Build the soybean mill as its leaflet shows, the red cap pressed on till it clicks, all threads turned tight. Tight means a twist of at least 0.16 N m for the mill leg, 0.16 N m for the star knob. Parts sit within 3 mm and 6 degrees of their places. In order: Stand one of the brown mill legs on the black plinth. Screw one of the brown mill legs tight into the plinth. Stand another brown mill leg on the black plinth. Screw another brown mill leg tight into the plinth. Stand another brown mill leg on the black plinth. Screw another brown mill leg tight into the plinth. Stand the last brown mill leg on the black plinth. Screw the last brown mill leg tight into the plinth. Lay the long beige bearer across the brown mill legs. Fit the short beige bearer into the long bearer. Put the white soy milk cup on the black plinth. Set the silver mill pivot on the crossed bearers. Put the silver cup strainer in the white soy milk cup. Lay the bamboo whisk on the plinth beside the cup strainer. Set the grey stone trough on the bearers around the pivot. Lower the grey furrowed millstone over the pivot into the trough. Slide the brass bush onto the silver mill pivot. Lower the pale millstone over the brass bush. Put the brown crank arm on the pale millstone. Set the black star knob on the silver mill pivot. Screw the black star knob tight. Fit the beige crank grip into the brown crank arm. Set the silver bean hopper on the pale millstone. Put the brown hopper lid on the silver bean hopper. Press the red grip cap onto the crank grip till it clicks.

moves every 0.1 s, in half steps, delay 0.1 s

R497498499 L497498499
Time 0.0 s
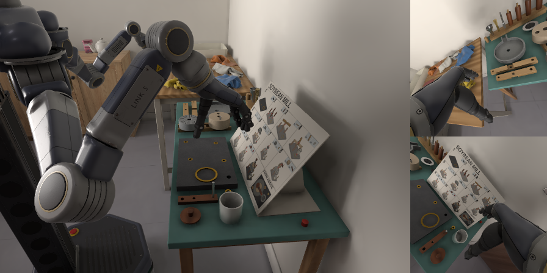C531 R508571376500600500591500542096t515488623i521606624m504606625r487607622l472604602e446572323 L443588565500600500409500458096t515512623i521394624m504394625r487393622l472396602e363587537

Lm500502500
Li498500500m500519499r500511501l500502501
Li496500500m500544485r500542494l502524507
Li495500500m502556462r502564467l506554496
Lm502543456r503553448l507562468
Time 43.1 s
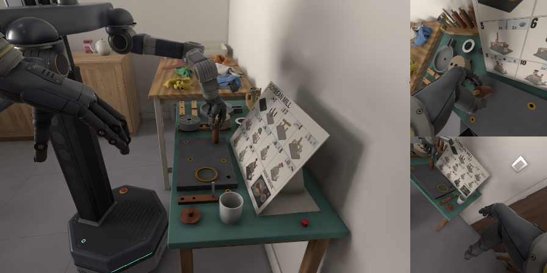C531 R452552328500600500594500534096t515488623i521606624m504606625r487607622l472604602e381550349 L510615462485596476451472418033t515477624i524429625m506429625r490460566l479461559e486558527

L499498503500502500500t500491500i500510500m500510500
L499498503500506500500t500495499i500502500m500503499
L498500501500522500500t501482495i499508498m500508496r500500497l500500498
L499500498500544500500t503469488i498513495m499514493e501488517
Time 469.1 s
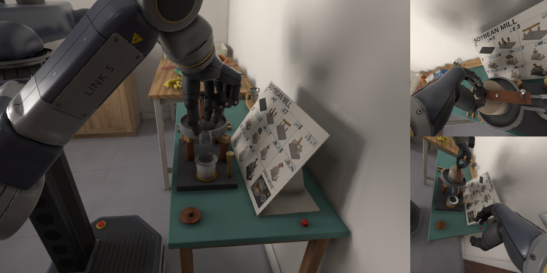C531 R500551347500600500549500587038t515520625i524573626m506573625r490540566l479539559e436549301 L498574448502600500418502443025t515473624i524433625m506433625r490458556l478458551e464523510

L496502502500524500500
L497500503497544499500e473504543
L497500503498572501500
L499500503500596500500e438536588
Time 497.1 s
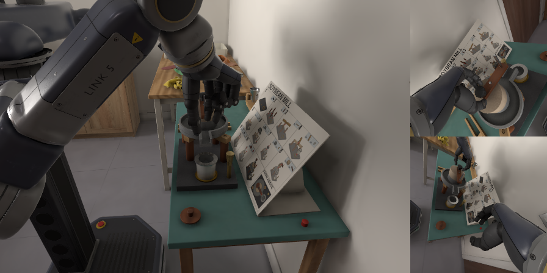C531 R500551347500600500549500587038t515520625i524573626m506573625r490540566l479539559e436549301 L497576448500600500408500539036t515478624i524428625m506428625r490460566l478461559e446530533

L500500500501392502500
L499500498503388501500e571462399
L497498499503390501500e555448395
L496496502502426499500
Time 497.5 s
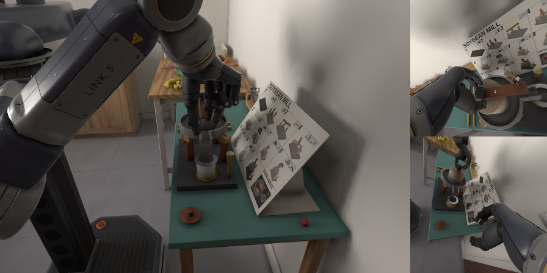C531 R500551347500600500549500587038t515520625i524573626m506573625r490540566l479539559e436549301 L498576448500600499412499453036t515478624i524428625m506428625r490460566l478461559e461524516

L496496502502470499500e511484469
L495500504
hold
hold
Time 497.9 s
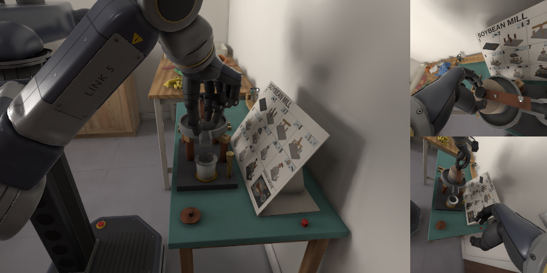C531 R500551347500600500549500587038t515520625i524573626m506573625r490540566l479539559e436549301 L498576448500600500425500433036t515478624i524428625m506428625r490460566l478461559e464519506

hold
L498500501500504500500t500494501i500505501m500507500
L498500501500510500500t500489501i500511501m500511500
L497500503500526500500t500495500i500506500m500502499
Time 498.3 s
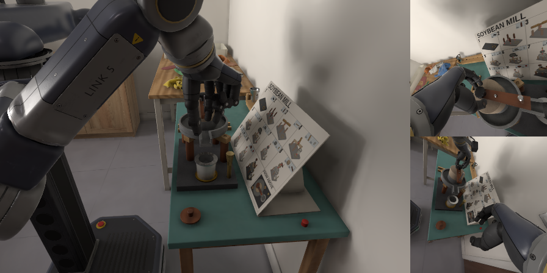C531 R500551347500600500549500587038t515520625i524573626m506573625r490540566l479539559e436549301 L498576448500600500424500435031t515476625i524430626m506431626r490460566l478461559e464519507

L497500503500546500500t501490497i499503499m500505498r500500499l501500499
L497502503500576500500t502476491i498507496m499511494r500500497l501500497e459510570
L497500503498598501500t503465485i497515494m499517492
L497498503498602501500t502468487i498515495m499517493r500500497e435538592
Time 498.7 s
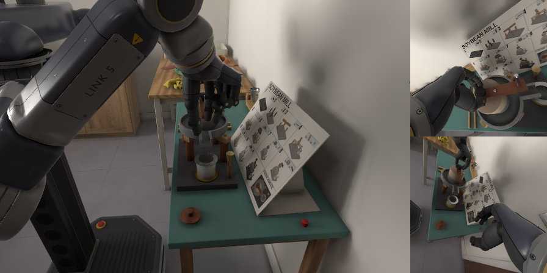C531 R500551347500600501549500587038t515520625i524573626m506573625r490540566l479539559e436550301 L498576448499600500403500475025t516472624i524433625m506433625r490460564l479461558e459520516

L497498503499600498500t503465484i498518494m500519492r500500497l501500498e435536576
L498498501499596498500t502464484l501499498e447542558
L498498501497590499500r500500497l500500498
L499498503498586501500r500500497l500500498
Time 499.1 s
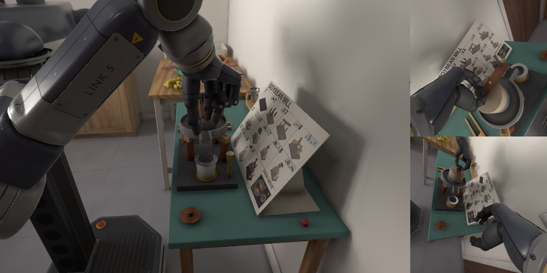C531 R500551347500600500549500587038t515520625i524573626m506573625r490540566l479539559e436549301 L498576448500600501412499547024t517471624i524433625m506433625r490460561l479460555e446528532

Re503500501 L499498503500586500500t502464483l500500498e499558507
L501498502499586498500r500499497l500499498e513546494
L500498500499590498500e528540479
L498498501500598500500
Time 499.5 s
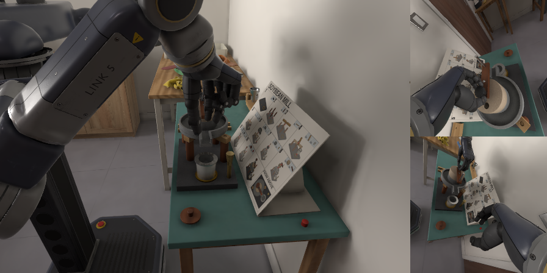C531 R500551347500600500549500587038t515520625i524573626m506573625r490540566l479539559e436549301 L498576448500600500458500591024t517471624i524433625m507433625r490460558l478460553e445540535

L498498501500606500500r500499499l500499499e559528446
L500500500500610500500
L498498501500612500500e569496419
L497500499502614499500t501465484r500499499e566472412
